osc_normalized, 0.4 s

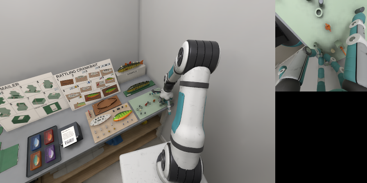R 511 -177 36, 0 0 -100, 26 -96 0, 14, tips 0 -15 146, 109 -36 133, 9 13 146, -9 12 146, -113 -37 129. Base. Camera 18 167 814, 63 -16 -76, -25 -97 0

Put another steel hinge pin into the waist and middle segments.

[0.000, 0.000, 0.000, 0.000, 0.000, 0.000, 1.00, 0.000, 0.034, 0.001, 0.000, 0.000, 0.000, -0.019, -0.025, 0.002, 0.018, -0.021, 0.003, 0.000, 0.000, 0.000, 0.000, 0.000, 0.000]
